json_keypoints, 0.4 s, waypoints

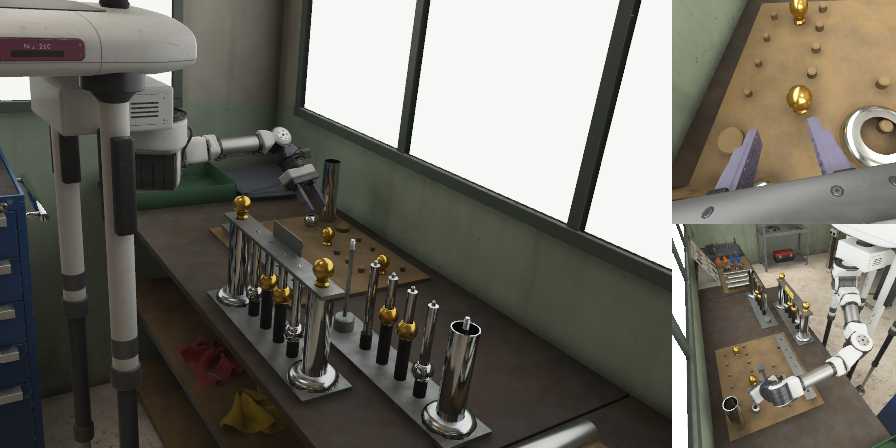R 812 200 923, 20 -69 -70, -96 -28 0, 50. Base. Camera -270 -1229 1563, 59 72 -36, 79 -60 9
{"arm": {"points": [788.1, 281.9, 1006.8, 845.1, 209.2, 922.6, 778.2, 189.8, 922.8]}, "base": [0.0, 0.0, 0.000]}

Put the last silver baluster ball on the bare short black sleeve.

{"arm": {"points": [804.4, 337.5, 986.9, 871.7, 274.4, 902.6, 808.4, 245.2, 902.8]}}
